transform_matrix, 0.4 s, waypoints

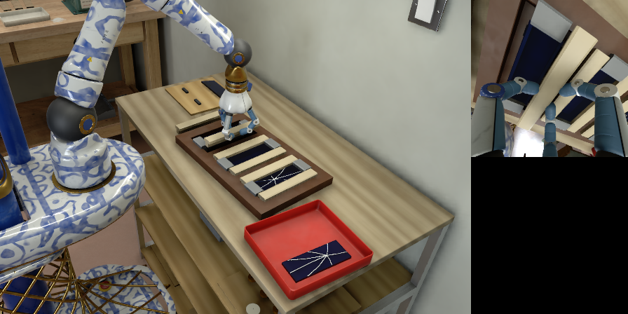R 481 -80 895, -1 1 -100, 2 -100 -1, 32, tips 0 -26 134, 19 13 132, -19 13 132. Base. Camera -147 -930 1592, 48 64 -59, 81 -58 3
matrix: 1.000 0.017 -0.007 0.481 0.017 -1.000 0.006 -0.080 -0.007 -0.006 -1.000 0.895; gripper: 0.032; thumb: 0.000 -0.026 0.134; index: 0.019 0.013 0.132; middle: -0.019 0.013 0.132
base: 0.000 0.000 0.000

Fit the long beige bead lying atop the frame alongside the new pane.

matrix: 0.999 0.016 -0.052 0.477 0.019 -0.999 0.049 -0.079 -0.051 -0.050 -0.997 0.890; gripper: 0.017; thumb: 0.000 -0.017 0.129; index: 0.017 0.006 0.130; middle: -0.017 0.006 0.130
